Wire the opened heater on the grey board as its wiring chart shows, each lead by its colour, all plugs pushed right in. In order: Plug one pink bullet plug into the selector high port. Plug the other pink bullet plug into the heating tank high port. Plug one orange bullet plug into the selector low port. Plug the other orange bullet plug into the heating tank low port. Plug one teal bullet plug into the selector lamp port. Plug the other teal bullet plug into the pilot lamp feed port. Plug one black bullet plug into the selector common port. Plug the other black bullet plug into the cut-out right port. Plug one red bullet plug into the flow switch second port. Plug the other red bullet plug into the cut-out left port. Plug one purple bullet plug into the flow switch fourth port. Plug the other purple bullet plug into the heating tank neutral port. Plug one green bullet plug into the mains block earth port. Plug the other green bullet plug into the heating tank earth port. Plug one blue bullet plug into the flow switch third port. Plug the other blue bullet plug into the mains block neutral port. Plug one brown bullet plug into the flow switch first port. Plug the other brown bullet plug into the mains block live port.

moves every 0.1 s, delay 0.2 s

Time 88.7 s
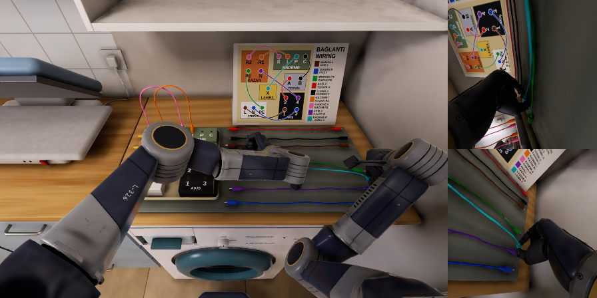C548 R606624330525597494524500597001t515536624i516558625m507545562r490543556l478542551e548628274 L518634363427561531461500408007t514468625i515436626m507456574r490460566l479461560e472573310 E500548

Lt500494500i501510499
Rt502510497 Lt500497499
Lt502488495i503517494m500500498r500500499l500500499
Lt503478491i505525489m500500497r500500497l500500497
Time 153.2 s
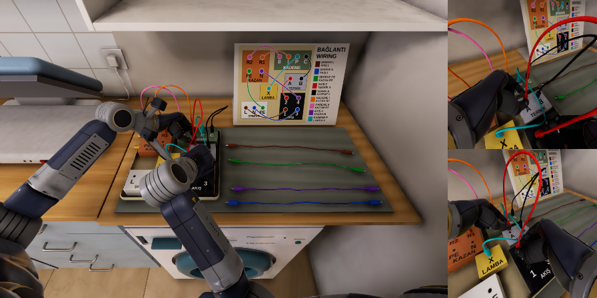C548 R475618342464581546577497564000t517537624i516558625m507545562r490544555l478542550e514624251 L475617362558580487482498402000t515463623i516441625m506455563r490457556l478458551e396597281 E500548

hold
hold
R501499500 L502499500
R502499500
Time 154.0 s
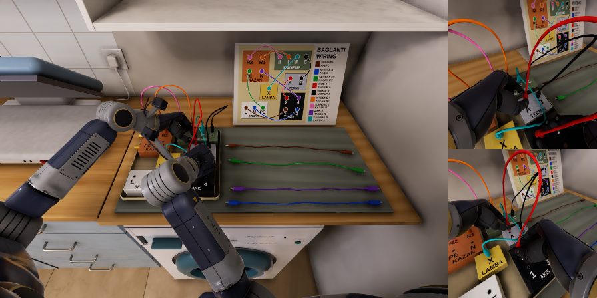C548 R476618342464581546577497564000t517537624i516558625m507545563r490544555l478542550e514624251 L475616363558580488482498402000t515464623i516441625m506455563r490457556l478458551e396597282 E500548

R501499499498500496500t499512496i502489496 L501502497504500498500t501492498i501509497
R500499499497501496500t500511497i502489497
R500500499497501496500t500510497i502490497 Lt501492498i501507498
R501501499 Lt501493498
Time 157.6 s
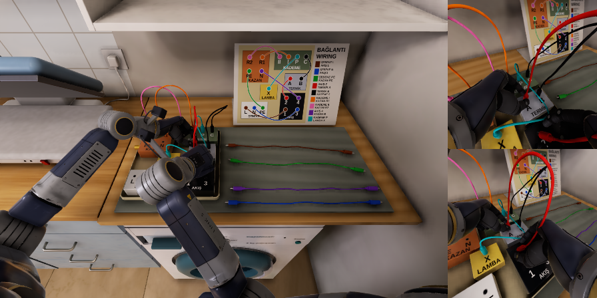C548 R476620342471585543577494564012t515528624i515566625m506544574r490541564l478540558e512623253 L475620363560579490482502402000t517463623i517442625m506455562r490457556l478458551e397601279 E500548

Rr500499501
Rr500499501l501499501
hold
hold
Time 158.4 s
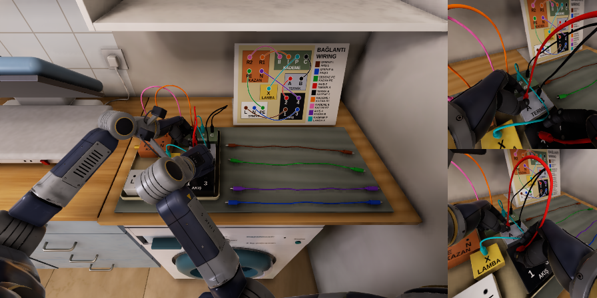C548 R476619342471585544577494564012t515528624i515566625m506544574r490540566l479539559e512623253 L475620363560579490482502402000t517463623i517442625m506455562r490457556l478458551e397601279 E500548

R504481496 L501510498m500499500
R503484496 L501512498500500501500
R502490497 L502512497
L502511497
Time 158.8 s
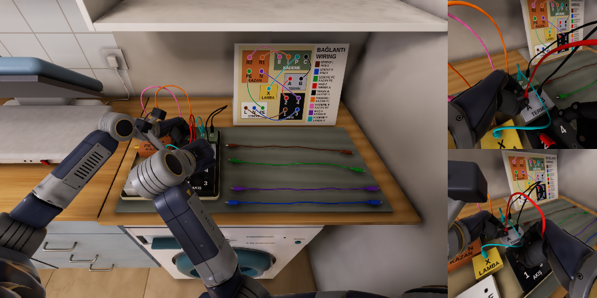C548 R477611340471585544577494564012t515528624i515566625m506544574r490540566l479539559e510621254 L475621363561579491482503402000t517462623i516441625m506455563r490457556l478458551e397602278 E500548

L502508498t500475488i506528486
hold
L502505498
L502501498
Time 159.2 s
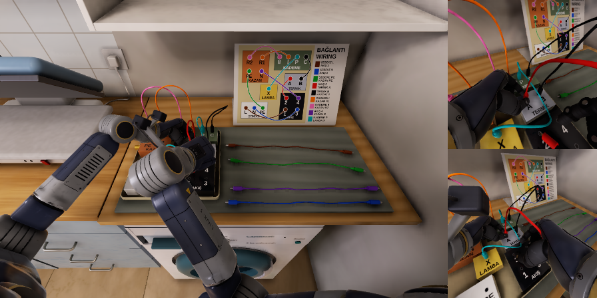C548 R477609340471585544577494564012t515528624i515566625m506544574r490540566l479539559e509620254 L475622363561579492483503402000t518462623i516441625m506455563r490457556l478458551e398603278 E500548

L503499498
hold
L502500498
hold
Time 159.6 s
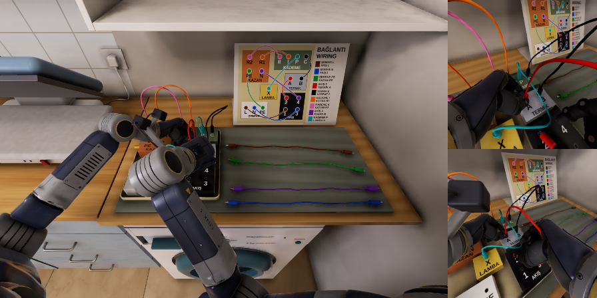C548 R477610340471585543577494564012t515528624i515566625m506544574r490540566l479539559e509620254 L475622363560580491482502402000t517462623i516442625m506455563r490457556l478458551e397602278 E500548

hold
Lt500475489i506529486
hold
hold
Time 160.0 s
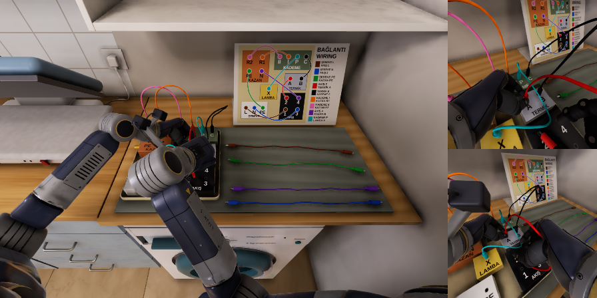C548 R477609339471585543577494564012t515528624i515566625m506544574r490540566l479539559e509620254 L475622362560580491482502402000t517462623i516442625m506455563r490457556l478458551e397602278 E500548

hold
hold
hold
hold
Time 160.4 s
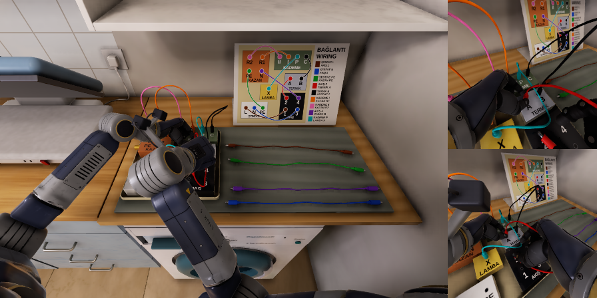C548 R477609339471585544577494564012t515528624i515566625m506544574r490540566l479539559e509620254 L475622362560580491482502402000t516462623i516442625m506455563r490457556l478458551e397602278 E500548

hold
hold
hold
hold
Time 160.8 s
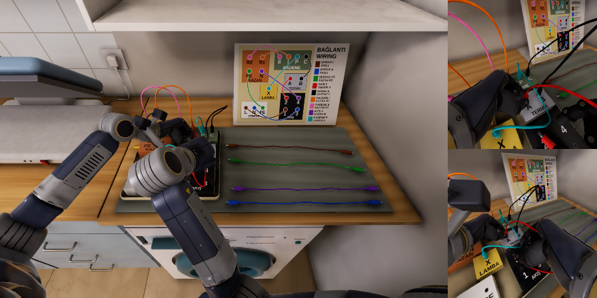C548 R477609339471585543577494564012t515528624i515566625m506544574r490540566l479539559e509620254 L475622362560580491482502402000t516463623i516442625m506455563r490457556l478458551e397602278 E500548

hold
hold
hold
hold
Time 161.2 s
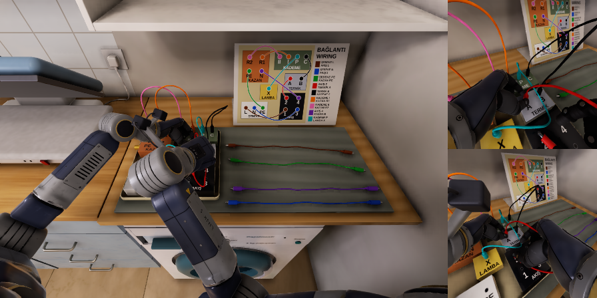C548 R477609339471585543577494564012t515528624i515566625m506544574r490540566l479539559e509620254 L475622362560580491482502402000t516463623i516442625m506455563r490457556l478458551e397602278 E500548

hold
hold
hold
hold
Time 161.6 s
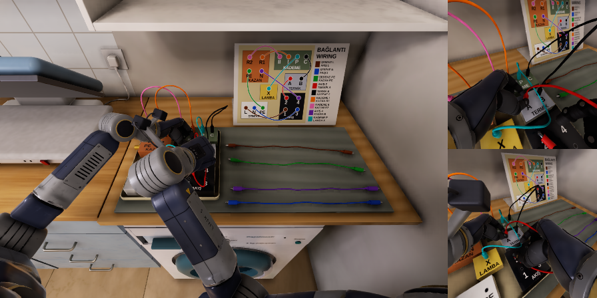C548 R477609339471585543577494564012t515528624i515566625m506544574r490540566l479539559e509620254 L475622362560580491482502402000t516463623i516442625m506455563r490457556l478458551e397602278 E500548

hold
hold
Lt500474488
hold
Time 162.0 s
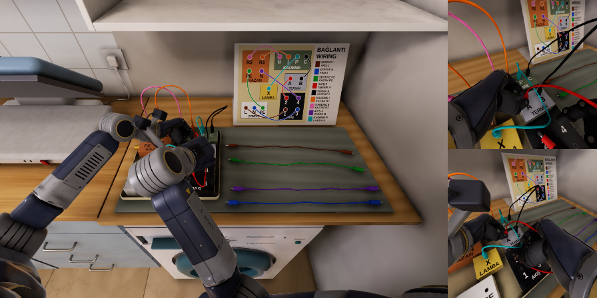C548 R477609339471585543577494564012t515528624i515566625m506544574r490540566l479539559e509620254 L475622362560580491482502402000t516463623i516442625m506455563r490457556l478458551e397602278 E500548

hold
hold
hold
hold
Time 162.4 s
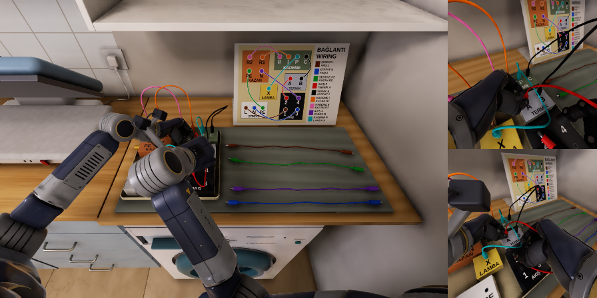C548 R477609339471585543577494564012t515528624i515566625m506544574r490540566l479539559e509620254 L475622362560580491482502402000t516463623i516442625m506455563r490457556l478458551e397602278 E500548

hold
hold
hold
hold
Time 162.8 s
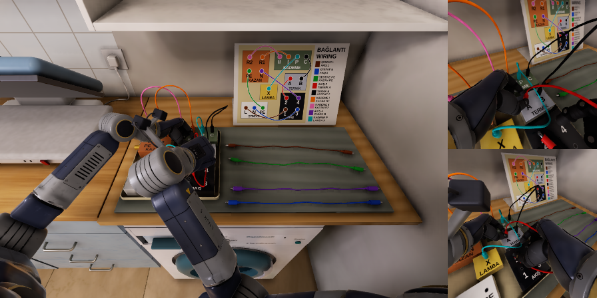C548 R477609339471585543577494564012t515528624i515566625m506544574r490540566l479539559e509620254 L475622362560580491482502402000t516463623i516442625m506455563r490457556l478458551e397602278 E500548

hold
hold
hold
hold
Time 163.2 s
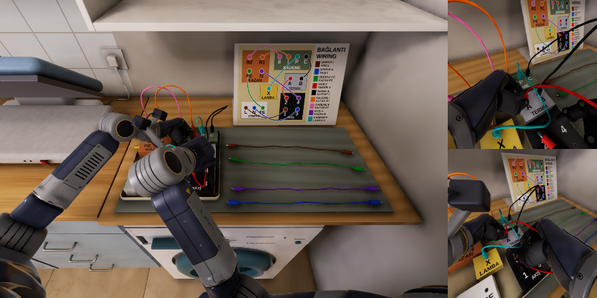C548 R477609339471585543577494564012t515528624i515566625m506544574r490540566l479539559e509620254 L475622362560580491482502402000t516463623i516442625m506455563r490457556l478458551e397602278 E500548

hold
hold
hold
hold
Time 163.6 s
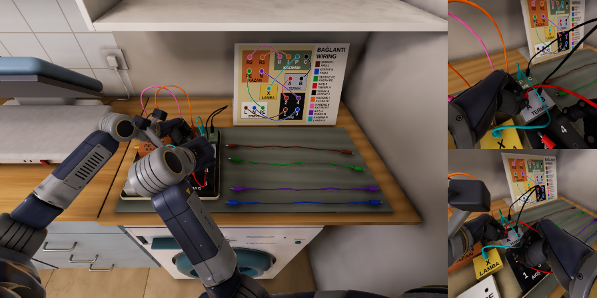C548 R477609339471585543577494564012t515528624i515566625m506544574r490540566l479539559e509620254 L475622362560580491482502402000t516463623i516442625m506455563r490457556l478458551e397602278 E500548

hold
hold
hold
hold
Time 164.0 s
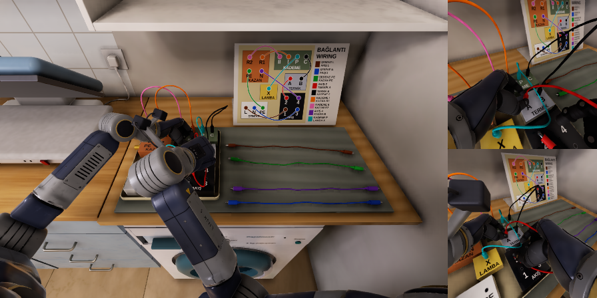C548 R477609339471585543577494564012t515528624i515566625m506544574r490540566l479539559e509620254 L475622362560580491482502402000t516463623i516442625m506455563r490457556l478458551e397602278 E500548

hold
hold
hold
hold
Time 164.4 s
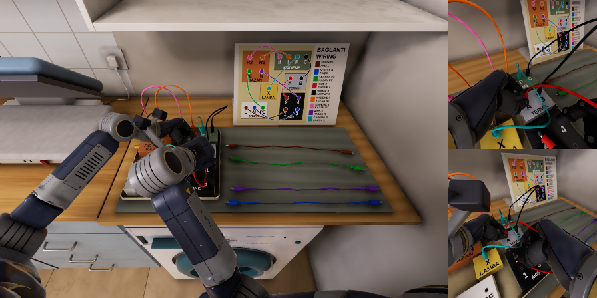C548 R477609339471585543577494564012t515528624i515566625m506544574r490540566l479539559e509620254 L475622362560580491482502402000t516463623i516442625m506455563r490457556l478458551e397602278 E500548

hold
hold
hold
hold
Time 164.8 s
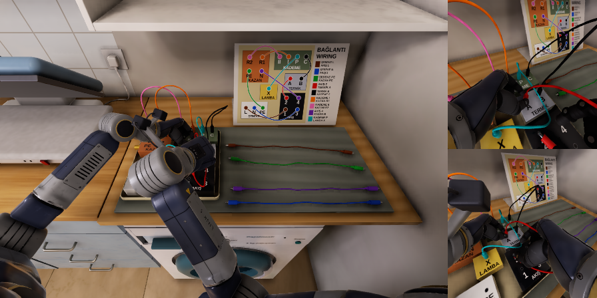C548 R477609339471585543577494564012t515528624i515566625m506544574r490540566l479539559e509620254 L475622362560580491482502402000t516463623i516442625m506455563r490457556l478458551e397602278 E500548

hold
hold
hold
hold
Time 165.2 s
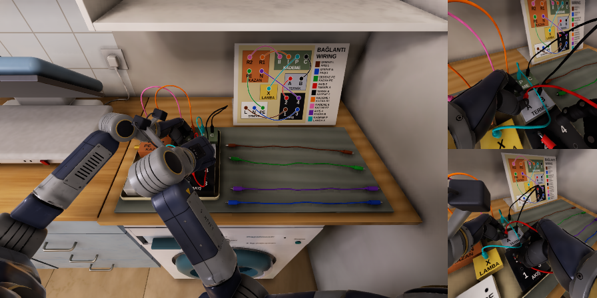C548 R477609339471585543577494564012t515528624i515566625m506544574r490540566l479539559e509620254 L475622362560580491482502402000t516463623i516442625m506455563r490457556l478458551e397602278 E500548

hold
hold
hold
hold
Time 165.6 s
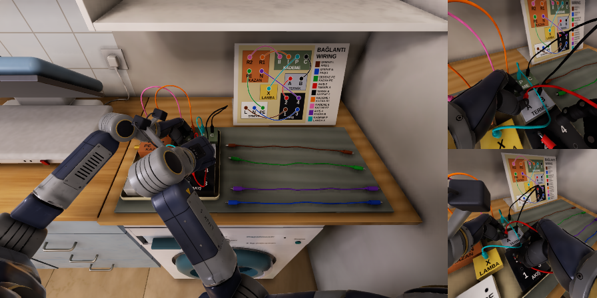C548 R477609339471585543577494564012t515528624i515566625m506544574r490540566l479539559e509620254 L475622362560580491482502402000t516463623i516442625m506455563r490457556l478458551e397602278 E500548

hold
hold
Lt499474488
hold
